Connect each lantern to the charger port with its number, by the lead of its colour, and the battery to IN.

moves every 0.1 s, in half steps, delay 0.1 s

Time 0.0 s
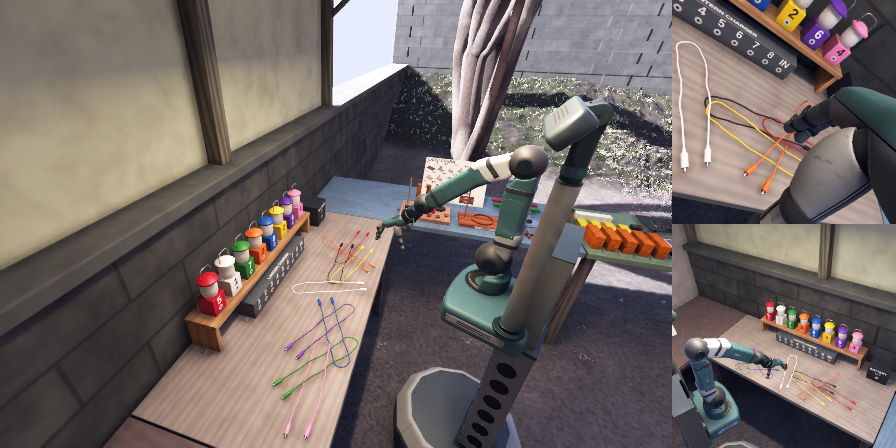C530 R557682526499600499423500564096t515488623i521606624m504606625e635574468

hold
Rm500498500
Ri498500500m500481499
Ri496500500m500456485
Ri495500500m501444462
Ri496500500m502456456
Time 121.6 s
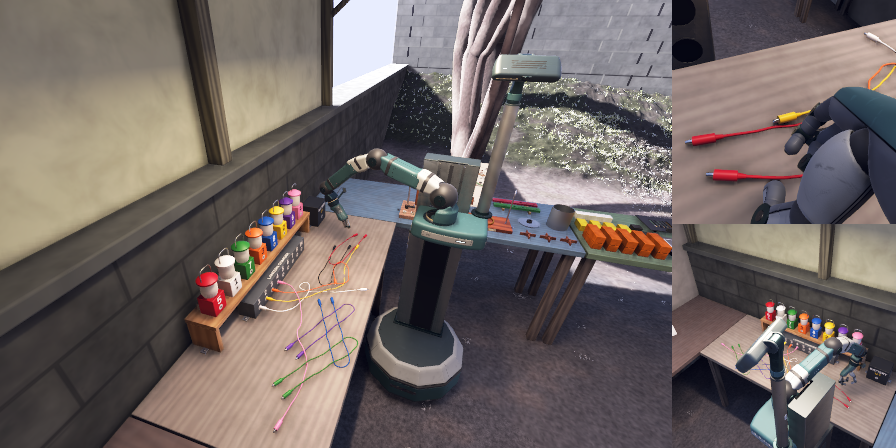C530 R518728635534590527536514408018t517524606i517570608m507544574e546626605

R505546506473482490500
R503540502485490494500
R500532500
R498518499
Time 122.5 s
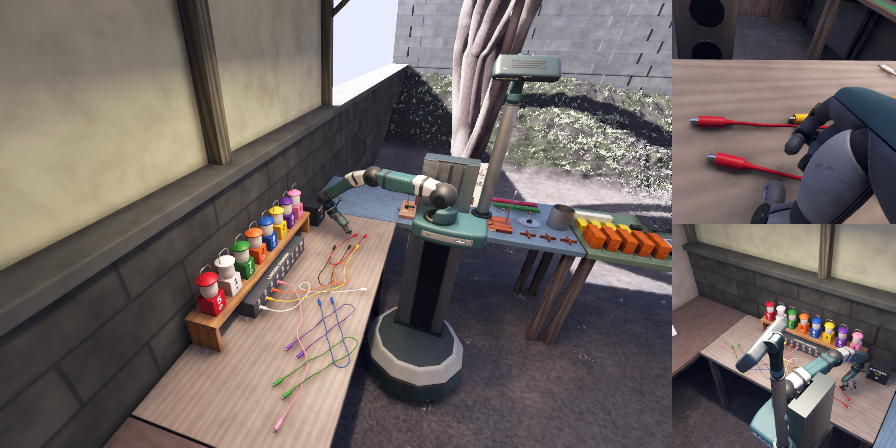C530 R519737636537591518545500410018t517524606i517570608m507544574e545642608

R536522509500506500500t500501500i500499500
R542532511500508500500t500502499i500499499m500500499
R540536509500508500500t500501500i500499500m500500501
R530534507t500499500i500497500m499500500
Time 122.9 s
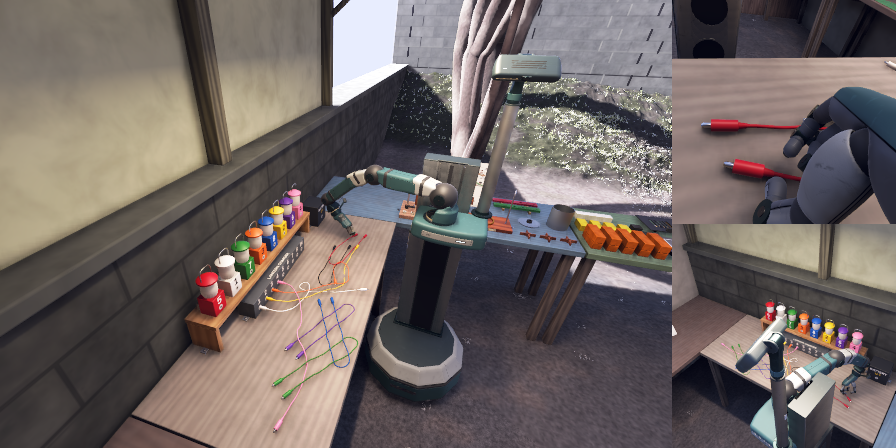C530 R526743638537591516540500408013t517528606i517567607m507544574e548642611

R516528502500502500500t500501499i501495499m500500498
R504520501t500501500i500499500m499500500
R500512500t500504499i500498499m500500499
R500506500t500500501i499502501m500500502
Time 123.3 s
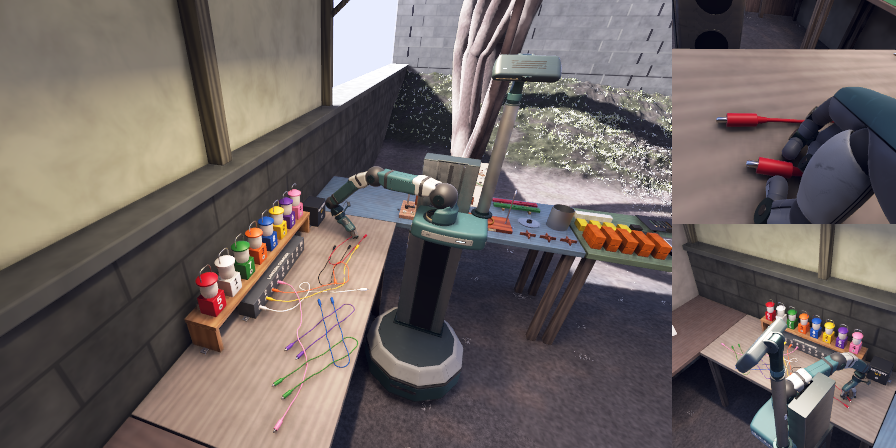C530 R529748638538591515539500408010t517529605i518563607m506543573e549645612

R501506498t500500501
R501504498500500500500
Rt500499502
Ri500502501
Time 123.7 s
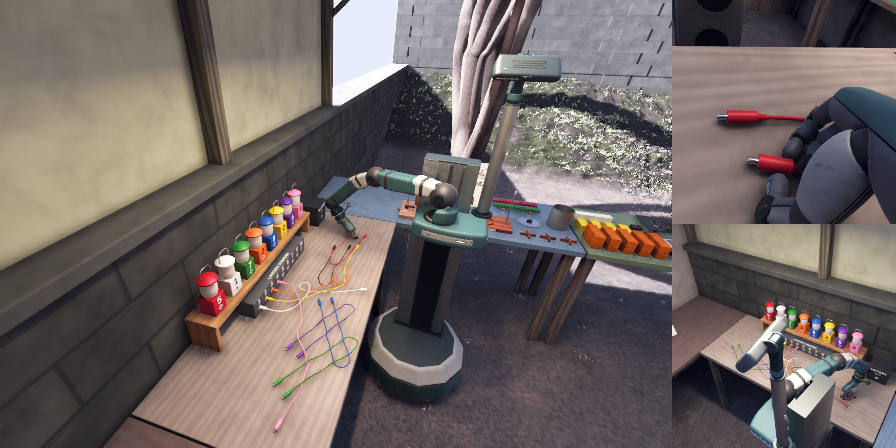C530 R529748638537591516539500408009t518530605i518564607m506543574e549645612

Rt500504501i500496501
hold
hold
Rt500503500i501495500
Ri501495500
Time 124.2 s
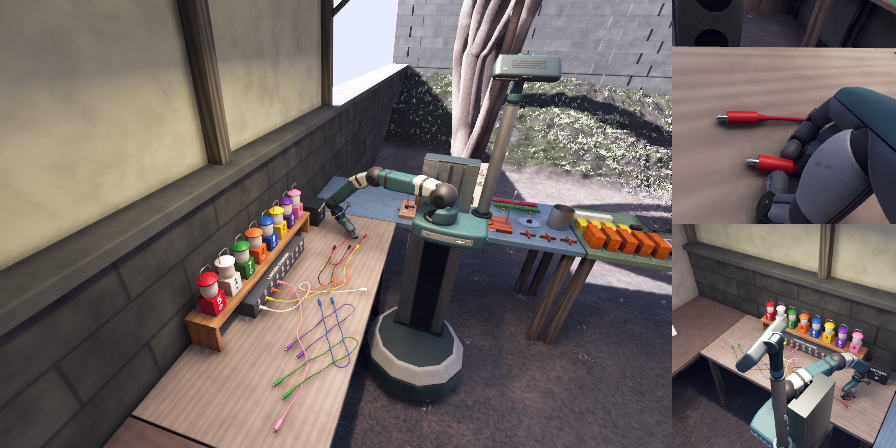C530 R529748638537591516539500408004t518533606i518561608m506543574e549645612

Rt499501500i500497500
Rt500502498i501496498m500500499
Rt500508495i501492495m500500497
Rt501512493i502489493
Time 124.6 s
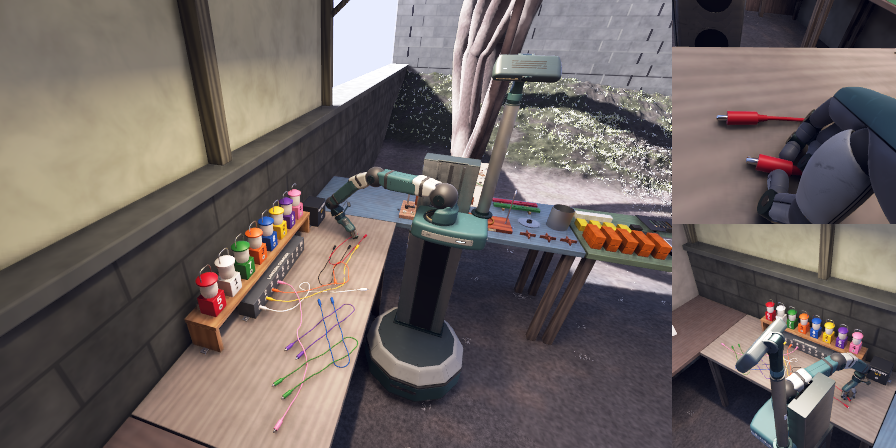C530 R529748638537591515539500408003t518533606i519558607m506543574e549645612

R500500500m500500497
R500494497502500501500t501513494i502489495m500500497
R498484496504502501500t501511495i502490496m500500497
R495468494510506500500t500507497i501494498m500500497
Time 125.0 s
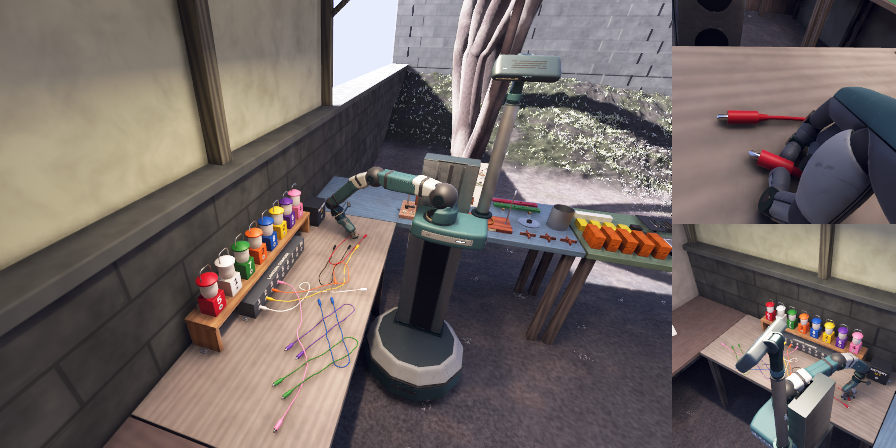C530 R529748638537591516538501408000t519535605i519557606m506544570e549643612

R490446490518514499500t500505498i501496498m500500497
R486430485528522498500m500500497
R480426483540536499500t500506497i501495498m500500497
R477434481547548497500t500507496i501493497m500500497
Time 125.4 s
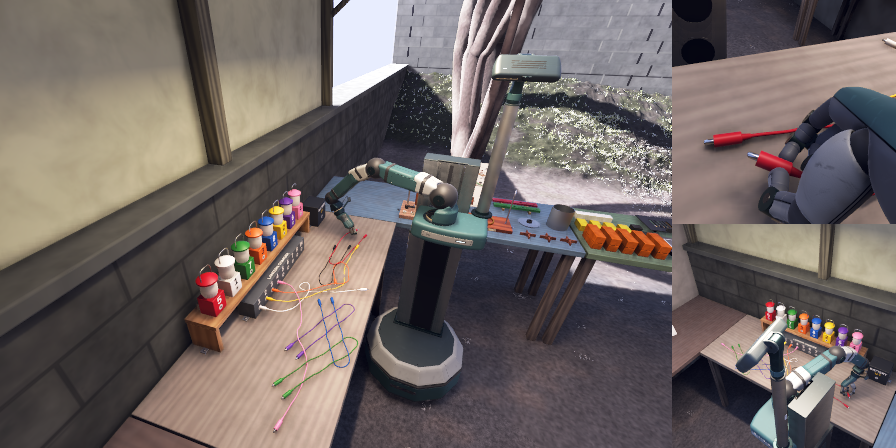C530 R527736636540588526526516405001t519535606i519557607m506544566e548625608

R477446484547558497500t500509495i501492496
R479458488544562497500t501510495i502491495m500501498
R483464490540564499500t501512494i502490495
R483468490539566501500t501513493i502488494
